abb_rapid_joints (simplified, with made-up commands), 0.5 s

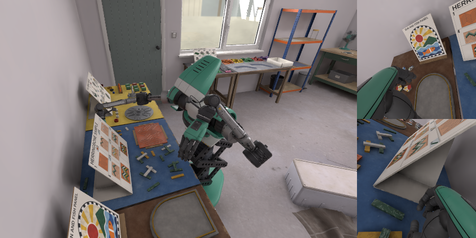R joints 86 54 -61 61 113 -81 -54, 612 -323 25, -15 15 -98, 50 87 5, 10, tips 17 29 106, 18 65 107, 6 44 74, -10 40 66, -22 39 59. L joints 114 72 -47 116 84 -112 47, 445 318 316, 0 0 -100, -98 -19 0, 96, tips 15 12 123, 21 -106 124, 4 -106 125, -13 -107 122, -28 -104 102. Torso joints 138. Base. Camera 847 732 837, -53 -65 -55, -79 61 3
T_ROB_R: MoveAbsJ [85.5,53.6,-61.4,60.7,113.0,-81.1,-54.3], v10, fine, tool0;
T_ROB_R: g_MoveTo 10.2;
T_ROB_R: Set_thumb [17.4,29.1,106.3];
T_ROB_R: Set_index [17.5,65.0,107.4];
T_ROB_R: Set_middle [6.1,43.6,74.0];
T_ROB_R: Set_ring [-9.9,40.2,65.9];
T_ROB_R: Set_little [-21.7,39.0,59.3];
T_ROB_L: MoveAbsJ [113.8,72.1,-47.0,115.8,83.8,-112.3,47.4], v10, fine, tool0;
T_ROB_L: g_MoveTo 96.0;
T_ROB_L: Set_thumb [15.1,12.0,123.1];
T_ROB_L: Set_index [21.1,-105.7,124.2];
T_ROB_L: Set_middle [4.0,-106.2,125.3];
T_ROB_L: Set_ring [-12.5,-106.9,121.5];
T_ROB_L: Set_little [-28.1,-104.4,102.2];
Set_torso [138.4];
Set_base [0.0,0.0,0.0];

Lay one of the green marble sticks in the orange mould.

T_ROB_R: MoveAbsJ [78.0,62.6,-60.3,79.6,114.2,-73.2,-47.7], v200, fine, tool0;
T_ROB_R: g_MoveTo 10.4;
T_ROB_R: Set_thumb [17.4,28.3,105.9];
T_ROB_R: Set_index [17.6,64.2,107.5];
T_ROB_R: Set_middle [6.0,43.5,73.9];
T_ROB_R: Set_ring [-10.0,40.2,66.2];
T_ROB_R: Set_little [-21.5,39.1,59.3];
T_ROB_L: MoveAbsJ [113.7,72.1,-47.1,115.7,83.7,-112.2,47.4], v10, fine, tool0;
Set_base [-0.1,0.0,0.0];
